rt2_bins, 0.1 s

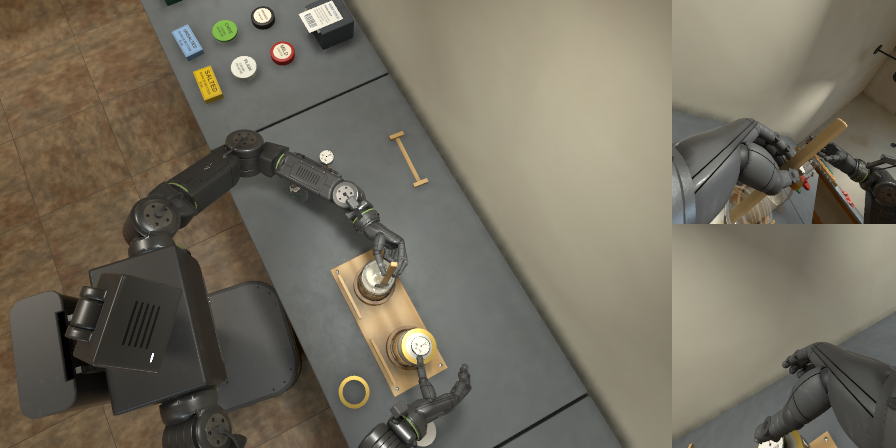R 550 -240 1079, 44 78 -45, 87 -50 -2, 76, tips 13 -5 105, 18 83 105, 3 84 105, -11 84 102, -23 84 88. L 522 -26 1043, -37 -93 6, -93 37 -1, 9, tips 14 -28 104, 20 -49 105, 5 -50 104, -8 -36 47, -18 -35 43. Base. Camera 353 -159 2009, 9 27 -96, 95 -31 0

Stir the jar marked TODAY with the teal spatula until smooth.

0 128 128 128 128 128 128 15 128 128 128 128 128 128 128 128 128 128 128 128 128 128 128 116 133 128 128 128 128 255 128 128 128 128 128 128 128 128 128 128 128 128 128 128 128 128 128 128
